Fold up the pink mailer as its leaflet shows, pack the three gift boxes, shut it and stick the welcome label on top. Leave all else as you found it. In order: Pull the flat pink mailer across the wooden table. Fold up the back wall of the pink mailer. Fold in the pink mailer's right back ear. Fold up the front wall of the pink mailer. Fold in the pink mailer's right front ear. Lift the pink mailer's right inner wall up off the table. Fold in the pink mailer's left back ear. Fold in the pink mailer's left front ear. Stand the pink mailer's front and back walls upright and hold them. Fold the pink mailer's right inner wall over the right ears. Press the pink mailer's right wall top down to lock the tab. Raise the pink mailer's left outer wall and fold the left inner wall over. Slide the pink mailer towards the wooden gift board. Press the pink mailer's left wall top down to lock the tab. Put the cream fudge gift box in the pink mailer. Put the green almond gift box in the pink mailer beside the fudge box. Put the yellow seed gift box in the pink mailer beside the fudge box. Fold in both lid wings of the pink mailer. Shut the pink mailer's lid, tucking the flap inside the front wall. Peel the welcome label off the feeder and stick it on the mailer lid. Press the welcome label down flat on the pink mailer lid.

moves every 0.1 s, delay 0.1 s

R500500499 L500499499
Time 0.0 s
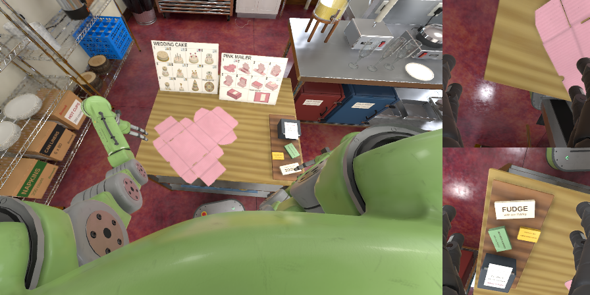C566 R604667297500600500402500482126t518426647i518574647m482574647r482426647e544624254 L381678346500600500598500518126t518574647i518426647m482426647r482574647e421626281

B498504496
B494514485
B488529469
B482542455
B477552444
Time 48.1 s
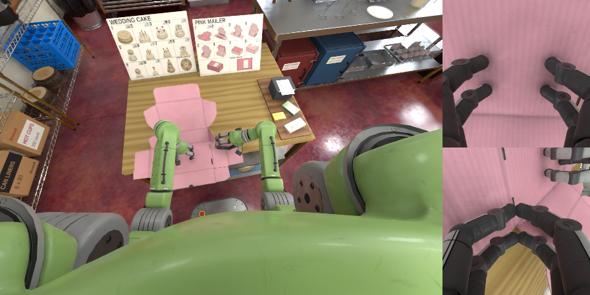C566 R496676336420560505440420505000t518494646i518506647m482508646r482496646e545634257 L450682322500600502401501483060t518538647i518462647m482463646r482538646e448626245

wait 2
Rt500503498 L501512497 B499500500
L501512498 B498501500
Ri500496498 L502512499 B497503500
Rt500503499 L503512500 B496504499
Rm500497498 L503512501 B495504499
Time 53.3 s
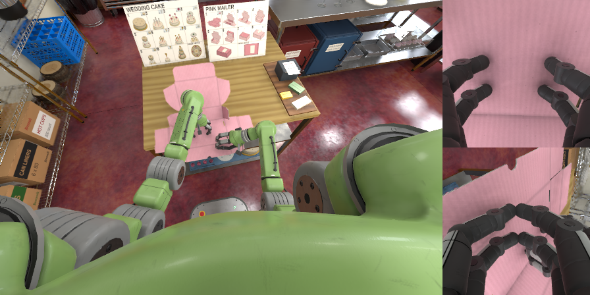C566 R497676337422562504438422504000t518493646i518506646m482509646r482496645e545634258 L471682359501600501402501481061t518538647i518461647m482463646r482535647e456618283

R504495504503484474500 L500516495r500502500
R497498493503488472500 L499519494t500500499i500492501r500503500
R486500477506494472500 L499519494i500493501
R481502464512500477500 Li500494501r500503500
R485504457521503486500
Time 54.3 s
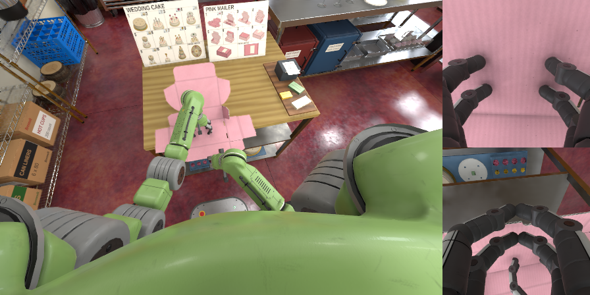C565 R493679315472589535405480475000t518493646i518506646m482509646r482496645e565630236 L471683360501600503402501482064t518538646i518459646m482463646r482536646e456618283

R495539517505500501500 Li500498502
R495525526 Lt500499501r500503501
R497498518 Lt500495500i500505500m500505500r500495500
R500477509 Lt500492499i500511499m500511499r500489499
R501469510 Lt500491499i500513499r500489499
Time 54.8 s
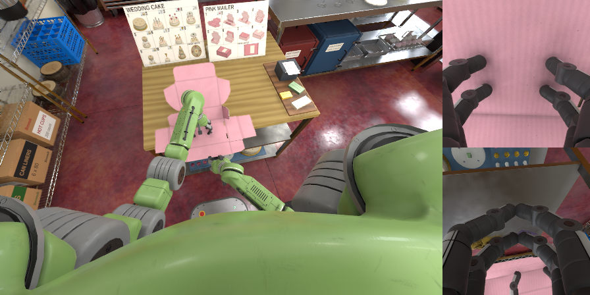C565 R491694318470582549406483472000t518493646i518506646m482509646r482496645e566633236 L471682359501600502402501481064t518539646i518460646m482463646r482537646e456618283

R501470516499499501500 Lt500493500i500512500m500504500r500492500
R500472521497497504500m500496499r500503499 Lt500494500i500510500m500498500r500501500
R500475525493495507500 Lt500495501i500508501m500495501r500504501
R501478527489494508500 Lt500496501i500507501m500495501r500505501
R501482529486494509500 Lt500497501i500506501m500496501r500505501
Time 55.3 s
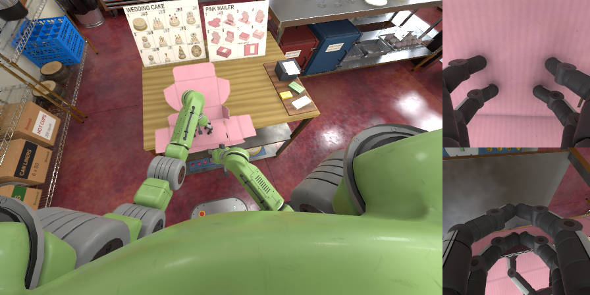C565 R491679325466582546407478470000t518493646i518506646m482510646r482497645e558632237 L471683360500600502402501481062t518538646i518460645m482471646r482529646e456618283

R500487531485494510500 Lm500496500r500505500
R500492533484495508500 Lt500498500i500505500
R498497536483497503500m500495498 Lm500496500r500504500
R497499533485499499500 Li500504501
R499499520 Lr500503501
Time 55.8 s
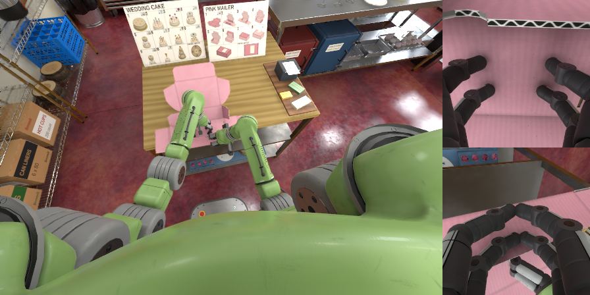C565 R491673340449585516415455471000t518493646i518506646m482510647r482498645e544633258 L471683360500600502402500481063t518539646i518460645m482467646r482533646e456618283

R502497504495501499500r500501499
R506493489493501498500
R510491480491500496500
R510494478491500493500m500496498r500501500
R509499477492501490500 Li500503501
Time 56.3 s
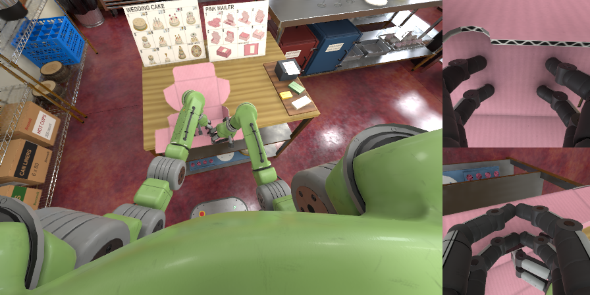C565 R493670339452588504414454479000t518493646i518506646m482510646r482497645e542630264 L471683359500600502402500481063t518539646i518460645m482466646r482533646e456618283

R508504476493501488500 Lt500498501
R507506479494500489500
R504504489r500502499
hold
hold
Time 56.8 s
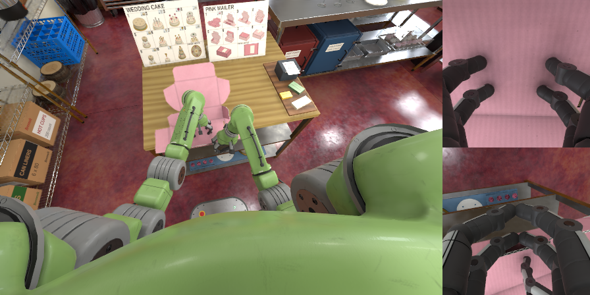C565 R497671328467594495407467484000t518493646i518506646m482509646r482496645e543628261 L471683359500600502402500481063t518539646i518460645m482466646r482533646e456618283

hold
Ri500497498
hold
R499501502
hold
R499501501
Rm500496499
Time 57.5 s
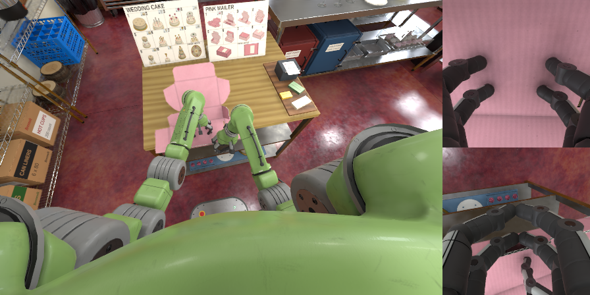C565 R497671329467594495407467484000t518493646i518506646m482509646r482496645e543628261 L471683359500600502402500481063t518539646i518460645m482466646r482533646e456618283

hold
R503502501499498504500
R514504502498492514500
R525507503497486523500e504506502
R531509504497485527500e504506510
R534510505498487526500e506503516
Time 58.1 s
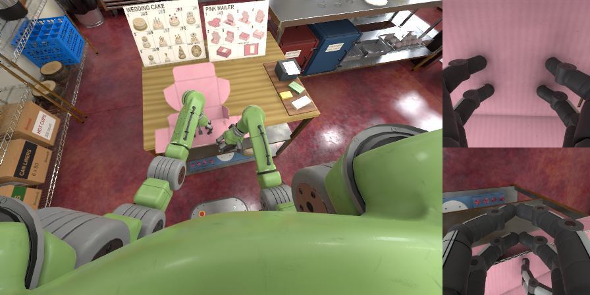C565 R502672329451586488417450475000t518493646i518506646m482509646r482496645e544629261 L472682360500600502402500481063t518539646i518460645m482466646r482533646e456618283

R537510506500492522500e508500517
R538510507502498515500e508500512
R536509509503507505500i500496499r500503499e506504502
R529507515503513497500
R515505526502512496500
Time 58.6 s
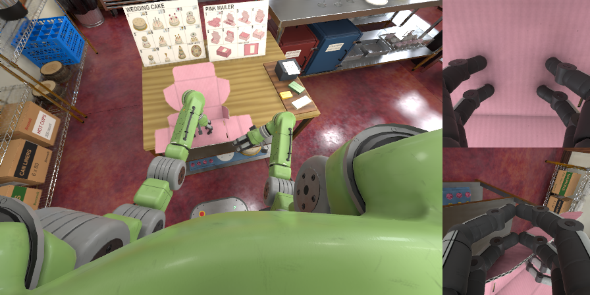C566 R519676331427566483442426466000t518493646i518506646m482509646r482496645e547630267 L471682359500600502402500481063t518539646i518460645m482466646r482533646e456618283

R501504535501508497500
R490503538499505498500
R481502534497503500500
R472501527494502503500
R466500518492502504500
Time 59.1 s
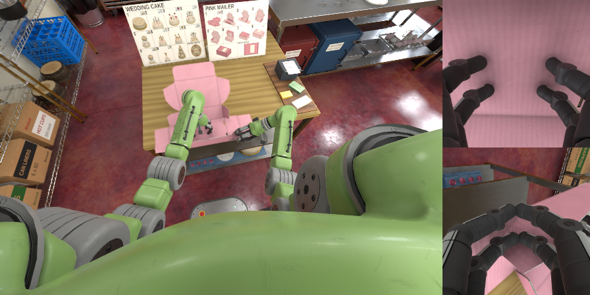C566 R522678348427568495435428476000t518493646i518506646m482509646r482496645e549630277 L471682359500600502402500481063t518539646i518460645m482466646r482533646e456618283

R462499508490502505500
R461498500491501505500
R459499494494501503500
R473499495497500501500i500498499
R507498503499500501500t500512494i500485492m500484492r500515492
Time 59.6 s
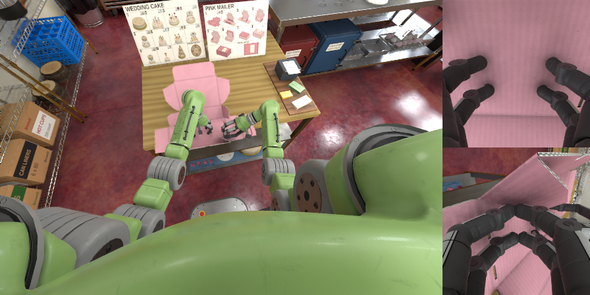C566 R502677352422561486440421488000t518493646i518505646m482509646r482496646e546629284 L471682359500600502402500481063t518539646i518461645m482466646r482534646e456618283

R537496512t500523486i500469479m500469480r500530479
R549496515t500530480i500460468m500460469r500539469
R548497512500505501500t500527482i500462471m500462472r500536472
R544498507500517503500t500513491i500478485m500477486r500520486
R542499502500527506500t500493500i500503498m500501498r500494499
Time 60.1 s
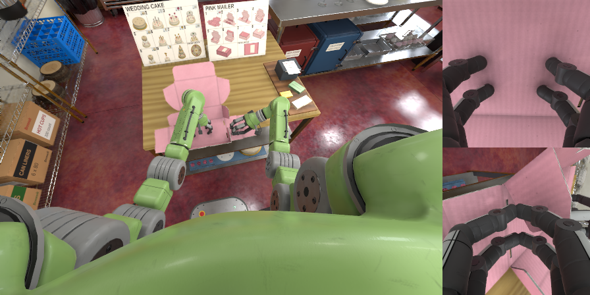C566 R516675356421560487441420490000t518496645i518505645m482507645r482498644e552626290 L471682359500600502402500481063t518539646i518460645m482466646r482533646e456618283

R544499501501531508500t500482502i500518502m500515502r500480503
R548501502501530508500t500483502r500481503
R553506503501525508500t500489501m500512502
R553513503502519507500
R550524503502512506500t500500501i500501500r500499500
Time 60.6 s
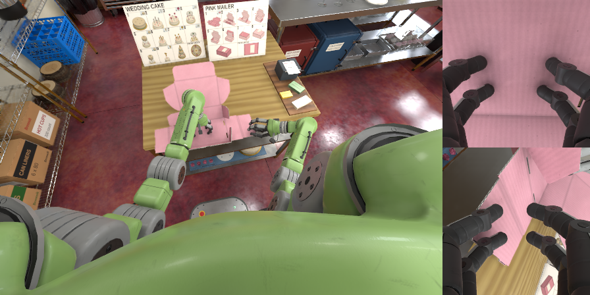C565 R544675358418548531455412516028t518478646i518521647m482521647r482479647e556631275 L471682359500600502402500481063t518539646i518460645m482466646r482533646e456618283

R538536502502507504500
R519547502501503502500t500501500
R497552499500501500500m500499500
R477547496t500501500i500499500r500501500
R465535494500499499500
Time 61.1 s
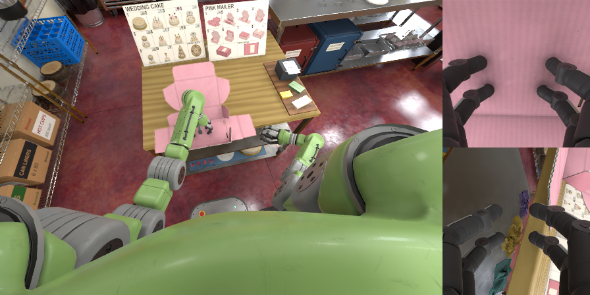C566 R559695359419540542465408519028t518478646i518522647m482522647r482478647e566632282 L471682359499600502402500481063t518539646i518461645m482466646r482534646e456618283

R462517494500497499500
R470497496500493499500t500499500i500501500m500501500r500499500
R487477500500487499500
R499463503500483500500t500498500i500502500m500502500r500498500
R500455504500481500500t500499500
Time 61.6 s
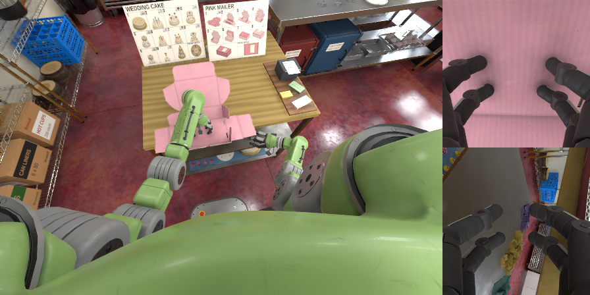C565 R545702356416540536463409516028t518478647i518522647m482522647r482478647e562634281 L471682359500600502402500481063t518539646i518460645m482466646r482533646e456618283

R494453503499481499500t500498500i500503500m500503500r500497500
R487452504499483498500r500498500
R479453504499486496500t500496500i500505500m500504500r500496500
R471455503499489494500i500506500
R466459502500491492500t500497500i500507500m500503500r500497500
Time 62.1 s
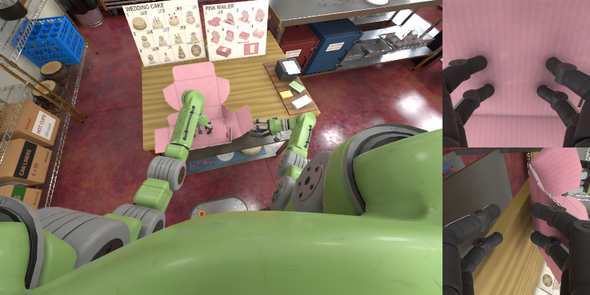C566 R540676357411544507456410503033t518475647i518524647m482525647r482475647e561626288 L471682359499600502402500481063t518539646i518461645m482466646r482534646e456618283

R464467503500492488500t500498500i500507500m500503500r500497500
R464475505500493485500t500497500i500508500m500503500r500497500
R464482506501493484500
R465488507501493483500t500498500i500506500m500502500r500498500
R467492508502494482500
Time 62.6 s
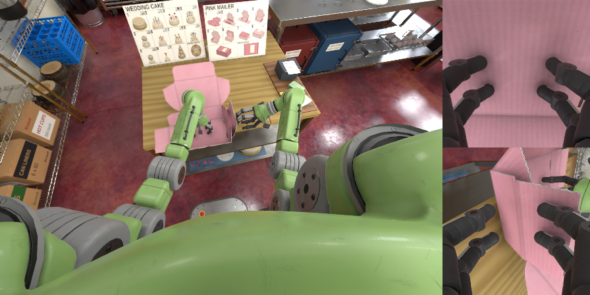C566 R523660359424564495436423495046t518470647i518532646m482530647r482470647e552621288 L471682359499600502402500481063t518539646i518461645m482466646r482534646e456618283

R469494509503495482500
R470497510503495482500i500502500
R477485511507496480500i500501500
R492452512516499476500e483488500 Le498506495
R495436510522502475500e482486494 L497512494
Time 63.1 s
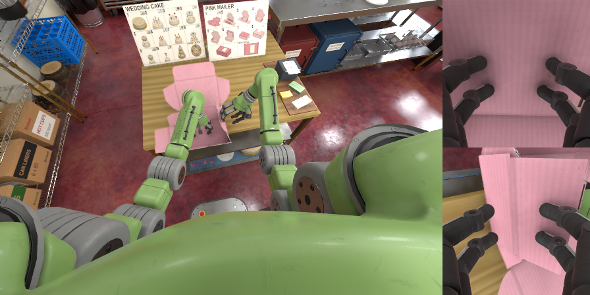C566 R509658363447585492417447486048t518469647i518533646m482531647r482469647e542617293 L471682359499600502402500481063t518539646i518461645m482466646r482534646e456618283

R476460504517504478500i500500501e476493496 L497496494
R458495499508503482500i500498501e470500501 L487485493500499495500t500491499i500511500m500509499r500492499
R454517496501502484500e470502504 L463481494503499486500t500481496i500526495m500526494r500475494
R461529494498502487500i500498500e474502505 L442486492505499478500t500471491i500540486m500540485r500460484
R474539494495501491500e482506507 L434491490505498475500t500502502i500497502m500496502r500503502e477504489
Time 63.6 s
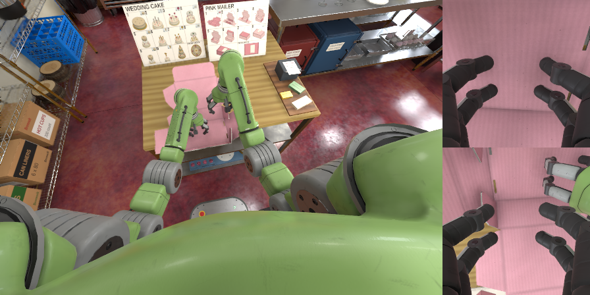C566 R496644366488598515402491480048t518469647i518532647m482531647r482469647e529614291 L465678356508600503402509481040t518529645i518473645m482475644r482525645e451618277

R485546496493501494500e493504504 L434492491506496476500t500506504i500489505m500488506r500511506e463503490
R493550498493501497500 L436494493507493476500t500504504i500490507m500491507r500509507
R496551499494500498500 L439497497507489478500t500497501m500501502r500499502
R499551499495500499500 L444501503506483481500t500496501
R500548499496500500500 L452503515504478483500t500496500i500505500m500505500r500496500
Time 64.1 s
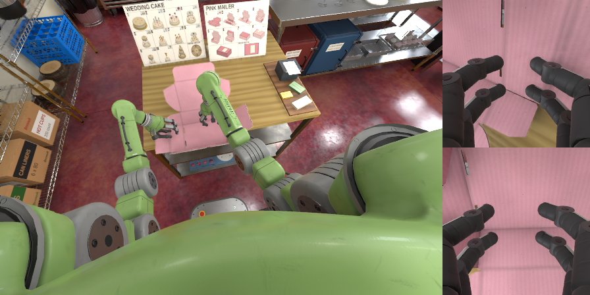C566 R488668365500600503402501482047t518469647i518532647m482531647r482469647e524617295 L432674354550585517418552475026t518521646i518479647m482481646r482519646e432620272

R501540496 L463504533501477486500t500495500i500505500m500505500r500495500
R502527495 L476504548499477489500t500494500i500505500m500505500r500495500
R502513497 L490504557497479491500t500495500i500505500m500505500r500495500
L508507556496484493500t500495500i500505500m500505500r500495500
L530509546496491496500t500495500i500506500m500505500r500495500
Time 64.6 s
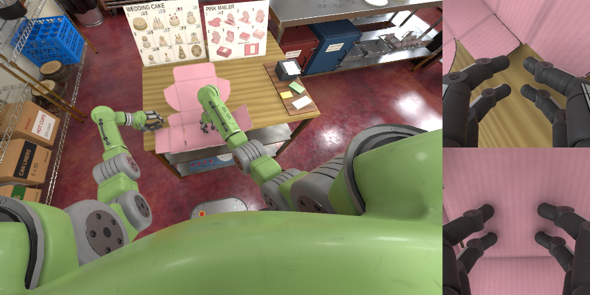C566 R487683365500600501402500482047t518469647i518531646m482530646r482468646e524621297 L415676374559570540450570449012t518514647i518486647m482487647r482513647e418614286

L538510531497496498500t500495500i500506500m500505500r500495500
Rm500502501e501511498 L526506515t500495500i500506500m500505500r500495500e509497510
Re501510499 Lt500495500i500505500m500504500r500496500e505500503
Rm500502501r500501501 Lt501488494i500518491m500518491r500482491
Ri500500502 L502500501t501476485i500534477m500534477r500466477
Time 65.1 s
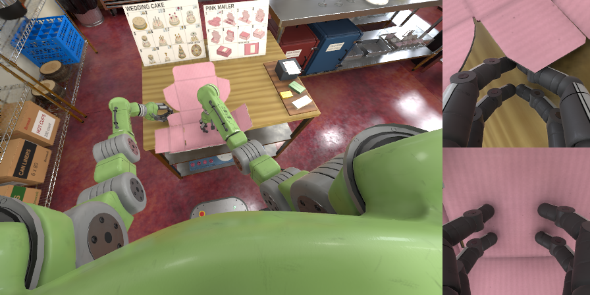C566 R487682365500600501402500482047t518469646i518531646m482530646r482469646e523621296 L426678388559569542458570443000t518507647i518493647m482493647r482507647e420608296

Lt500480488i500530481m500530481r500470481
Rm500503501 Lt500488494i500519490m500520490r500481490
L504500490500504500500t500495498i500509496m500509496r500491496
L507500476500510500500t500499499i500504498m500504498r500496498
L510500468500513500500t500499499i500503498m500504498r500496498
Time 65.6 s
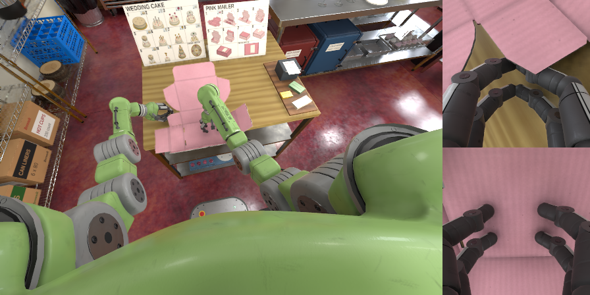C566 R487682365500600501402500482046t518469647i518531646m482530646r482468646e523621296 L427678386560569541457570444000t518505646i518494647m482494647r482505646e421609295

Rm500504501 L512501465500513500500r500496498
Rr500502501 L515502465501513500500t500497498i500507497m500507497r500493497
Re501503498 L516501467503513499500t500484491i500524486m500524486r500476486e509515480
L522501473505512498500t500474483i500537473m500537472r500463472
Rm500504501 L529500480508509498500t500471480i500541468m500541467r500459467
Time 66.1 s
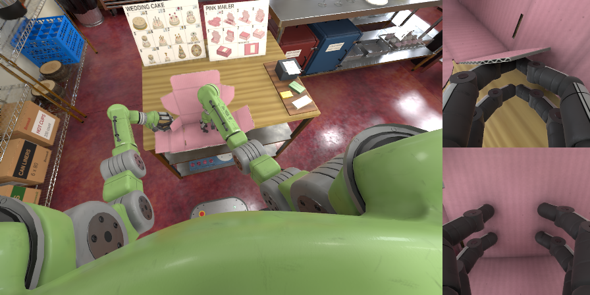C566 R487682365500600501402500482046t518469647i518531646m482530647r482469646e523621297 L433678369567568528445572457000t518505645i518494646m482495646r482505646e424616285

L534499490510507498500t500472481m500540468r500460468
L536499499510505497500t500472481i500540469
R503513497m500504501 L537499505508503497500m500540469r500460469
L536499508505502498500t500473482i500539470m500539470r500461470
Rm500505501 L513499503t500479487i500532478m500532478r500468478
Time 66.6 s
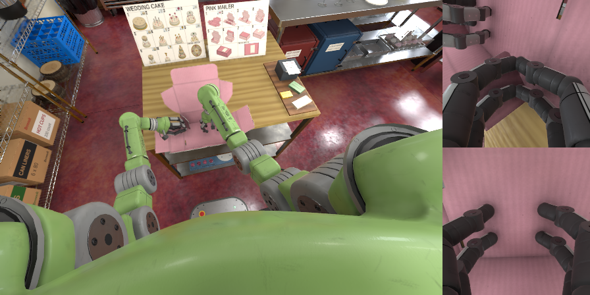C565 R487682365500600501402500482046t518469647i518531646m482531647r482469647e523621297 L450677364573561530444579475000t518504645i518495645m482496645r482505645e433623276

L482498495t500486492i500523486m500523486r500477486
L462498490t500493495i500514492m500514492r500486492
Rt500499500 L457498489t500500499i500504499m500504498r500496498
L457498489t500501500i500501500m500501499r500499499
L458498490
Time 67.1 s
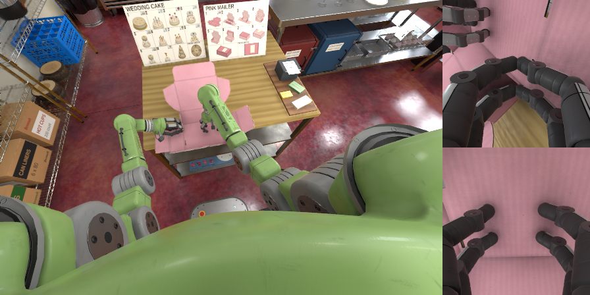C565 R487682365499600501402500482046t518469647i518532647m482531647r482469647e523621297 L442676361574560531445580477000t518507645i518495645m482494646r482506646e429622275

Rt500499500 L463498482500503502500t500499499i500501499
Rm500504500 L469498470499507504500t500504501i500497501m500497501r500503501
L478498460499509505500t500502501m500498501r500502501
L487499455500509505500i500499501
Rr500501501 L495500453502509504500t500499500m500501500r500499500
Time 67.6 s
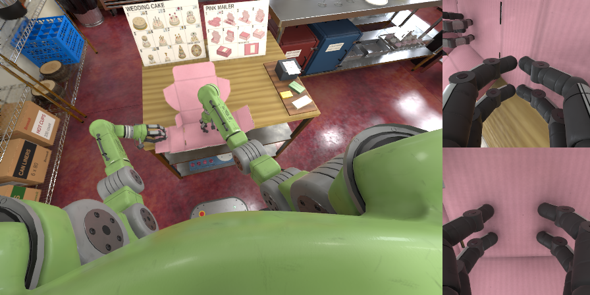C566 R487682365499600501402500482047t518469647i518531646m482533647r482469647e524621297 L423675348573563525440578481002t518510646i518492647m482492646r482508646e422620272

Rm500501501 L502501452502509504500t500498500i500502500
L509502453503508504500t500498500m500502500r500498500
Ri500500502m500500501 L514502454503508504500t500497500i500499500m500498500r500502500
L520502457504507503500t500497500i500499500
Rt500501500m500499500 L527503462504506503500t500494497i500512494m500511495r500489495
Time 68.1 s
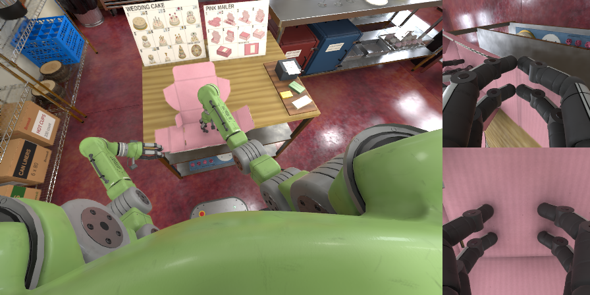C565 R487682365499600501402499482047t518468647i518531647m482533647r482469647e523621297 L424675323571568519432573495000t518508646i518493647m482492647r482508647e431622256

L532505483503503503500t500483490i500529483m500528484r500472484
Rm500499500 L535505510503500502500t500476483i500539471m500537473r500463473
R503513497 L525504531502499500500t500483489i500529481m500527482r500473482
Rm500498499 L511504543501498499500t500490494i500519489m500518490r500482490
Rr500502500 L505502549499497498500t500497498i500510495m500508496r500492496
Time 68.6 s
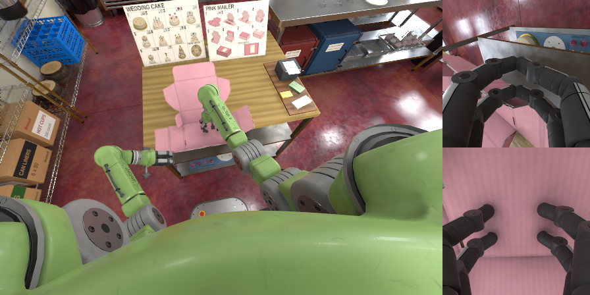C565 R487682365499600501402499482046t518469647i518531647m482533647r482469647e523621297 L438677319569570520429570502000t518505645i518496646m482495645r482505645e442625246

L508502548497497496500t500503500i500501500m500499500r500501500
L520500541494498493500
L533499531492498490500i500500499
Ri500501501 L542499520492499491500t500498499i500502498m500502498r500497498
L546499512495499494500t500488494i500516490m500517490r500483490
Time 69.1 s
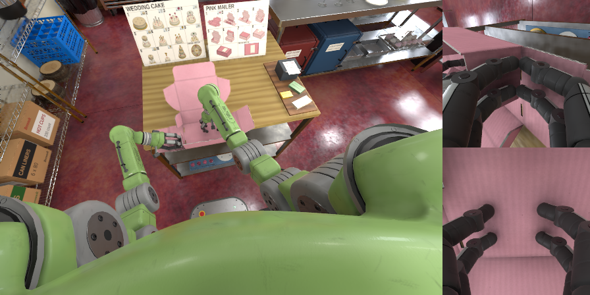C566 R487682365499600501402499482046t518469647i518531647m482531646r482468646e524621297 L447678340575564517437577493000t518510645i518496646m482493645r482507645e435624263

L520498505t500494497i500505497m500507496r500492496
Ri500501502m500500501r500503501 L481497499499500499500t500501500i500499501m500500501r500500501
Rt500499501 L455496496i500499501m500499501r500501501
L448497494500500500500
Rt500498501r500502501 L456498503t500492496i500511494m500511494r500489494
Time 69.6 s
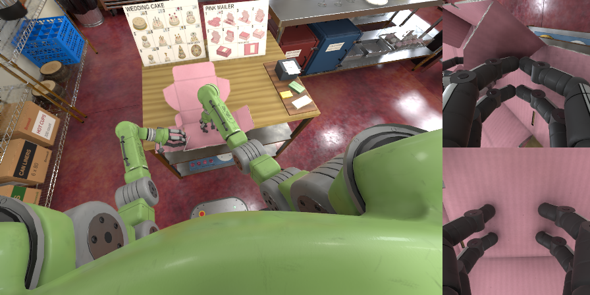C566 R487682365499600501402499482046t518470646i518532646m482531647r482469646e523621297 L448676343579560514441580489000t518510645i518495645m482493645r482507645e433623267

Rt500498500 L469499516t500481489i500526482m500527482r500473482
Rm500501500 L482500517488491498500t500474483i500534472m500535472r500464472
L493500508471478495500t500481489i500526482m500527482r500473482
L500500501462471494500t500488493i500517489m500518489r500482489
L501500500460469493500t500495497i500508496m500508496r500491495e500492501
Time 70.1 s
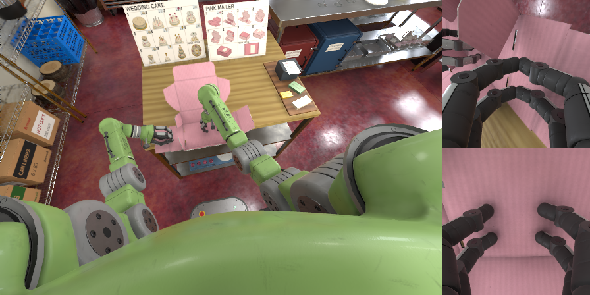C566 R487682365499600501402500482047t518468647i518531647m482530647r482469647e524621297 L434676347579559514448578465000t518507643i518498643m482495643r482505643e424617275

Rm500501500 L501500501459469492500t500502500i500498501m500498500r500501500
L501500501459469492500t500504501i500496502m500496501r500504501
L501500500459469492500m500497501e500493501
L501500500460469492500t500493498i500509496m500509496r500492496e500498500
L501501500471478495500t500480490i500526483m500526484r500474484
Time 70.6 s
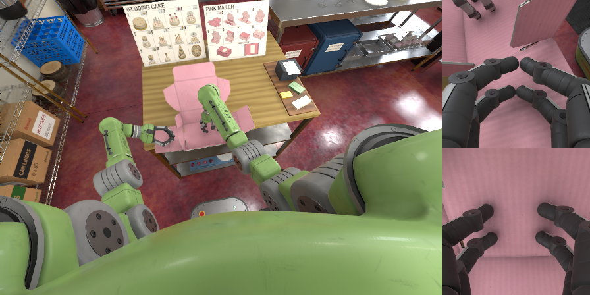C566 R487682365499600501402500482047t518468647i518531647m482531647r482469647e523621297 L434676347579560514496529404001t518511644i518494645m482492644r482508644e424613277

L501500501487490498500t500473483i500535471m500535473r500465473
L500500501t500479487i500529478m500528480r500471479
Lt500486492i500521486m500520488r500480487
Rt500501500 Lt500493496i500512493m500511494r500489494
Lt500500499i500503498m500502499r500498499
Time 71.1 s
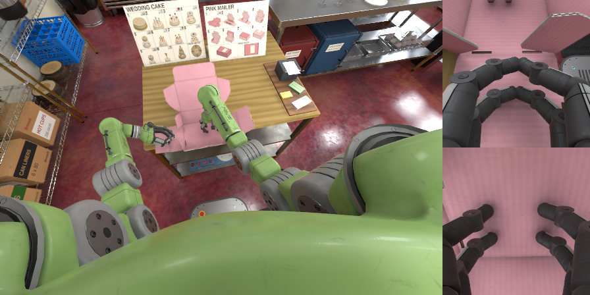C566 R487682365499600501402500482047t518468647i518531647m482531647r482469647e523621297 L434676347579560515516503401000t518507643i518497643m482495642r482505642e423612277

L501500501t500505502i500495503m500494503r500505503
Ri500502501 L501501503i500495502r500504502
Lt500503501i500497502m500497502
Lt500489495i500515492m500515492r500485492
Ri500501502 Lt500477487i500531478m500532479r500469480
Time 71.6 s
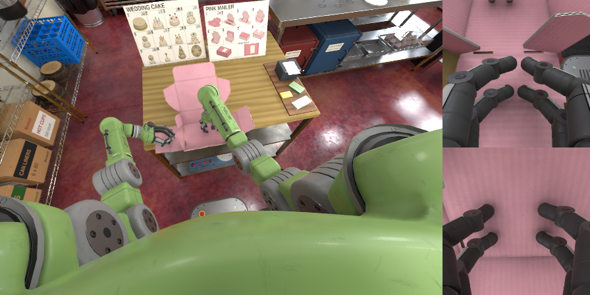C566 R487682365500600501402500482047t518469647i518532646m482532646r482469646e523621297 L434676348579560515516503401002t518512644i518493645m482491644r482509644e423612277

Rm500499500 Lt500474483i500535471m500535473r500465473
Lt500481489i500526481m500527482r500474482
Lt500488493i500518489m500518489r500482489
Lt500495498i500509496m500509496r500491496
Lt500502501i500499501m500499501r500501501
Lt500505502i500495503m500495503r500505503
Lt500504501m500496502
Lt500495498i500507497m500506497r500494497
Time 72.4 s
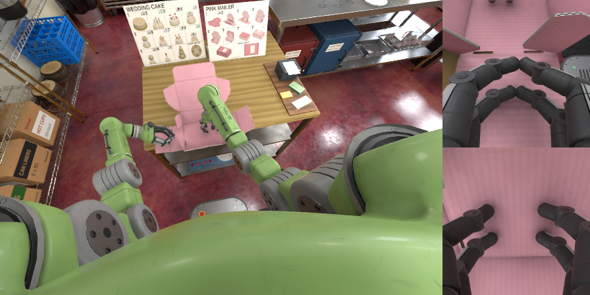C566 R487682365500600501402500482047t518469647i518531646m482531646r482469647e523621297 L434676347579560515516503401000t518510644i518495644m482492644r482507643e423612277

Lt500481491i500525484m500524485r500476485
Lt500472483i500537470m500536472r500464472
Lt500478487i500530477m500530479r500470479
Lt500485491i500522485m500521487r500479487
Lt500492496i500513492m500512494r500488494
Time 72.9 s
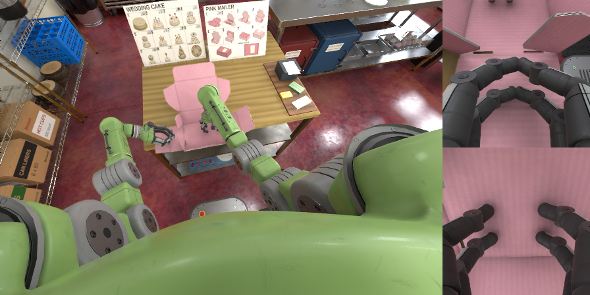C566 R487682365500600501402500482047t518469647i518531646m482531646r482469647e523621297 L434676347579560515516503401000t518507643i518497643m482495642r482504641e423612277

Lt500499499i500504498m500503499r500497499
Lt500504501i500499501m500498502r500503502
Lt500528508i500476507m500477507r500525508
Lt500563504i500431505m500434506r500561507
Lt500582486i500418491m500416489r500586487
Lt500562478i500433479m500430475r500565481
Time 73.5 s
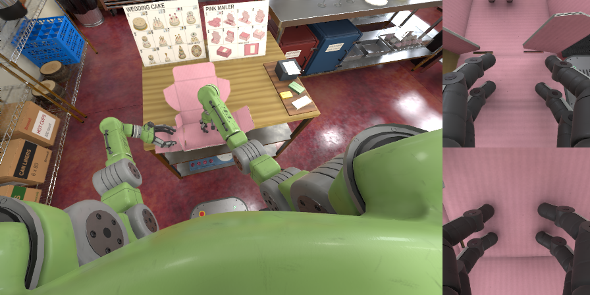C566 R487682365500600501402500482047t518469647i518531646m482531646r482469647e523621297 L434676347579560515516503401089t518556651i518451654m482449654r482548653e423612277

Lt500532481i500464481r500536481
Lt500511490i500479485m500482485r500518486
Ri500500502m500499501 Li500490492m500489490r500510492
Li500496496m500491492
Lt500500499i500497497r500501499
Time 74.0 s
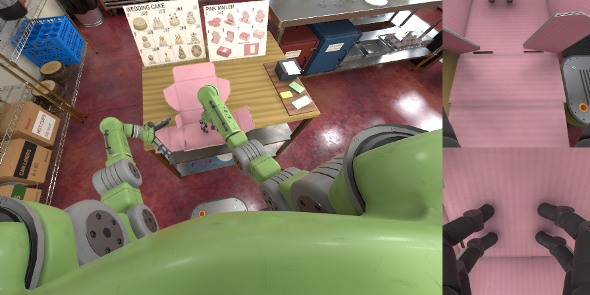C566 R487682365499600501402500482047t518469647i518531647m482531647r482469647e523621297 L434676347579560515516503401126t518603627i518398629m482399631r482603628e423612277

Ri500501502 Li500499499m500496496
Lt500499500m500499499
L501501503i500501501
Rm500501500 L506505513499501500500t500499500
Re501503498 L512510524498501501500e499502521
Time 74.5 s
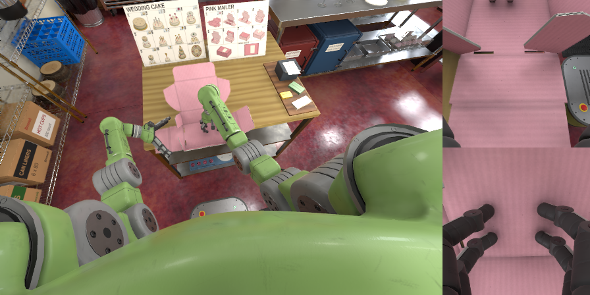C565 R487682365499600501402499482046t518469647i518531647m482530647r482469647e523621297 L434677349579560515516503401126t518602627i518396628m482396628r482603628e423612278

L515512531498501501500i500501500m500500499r500499500
L515511529498500501500t500499500
L515506520499500501500
L515503509m500497497
L515500504
